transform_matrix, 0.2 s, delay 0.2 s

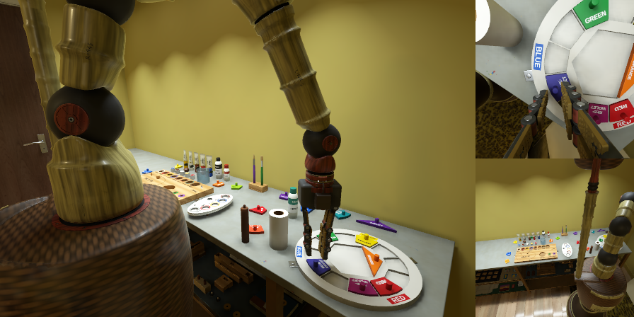R 468 -216 72, 0 -1 -100, 78 -63 0, 23. Base. Camera 18 -541 446, 54 80 -25, 82 -56 -3
matrix: 0.630 0.777 -0.004 0.468 0.777 -0.630 -0.009 -0.216 -0.009 0.003 -1.000 0.072; gripper: 0.023
base: 0.000 0.000 0.000

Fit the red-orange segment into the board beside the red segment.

matrix: 0.677 0.736 -0.002 0.466 0.736 -0.677 -0.002 -0.155 -0.002 0.000 -1.000 0.146; gripper: 0.024
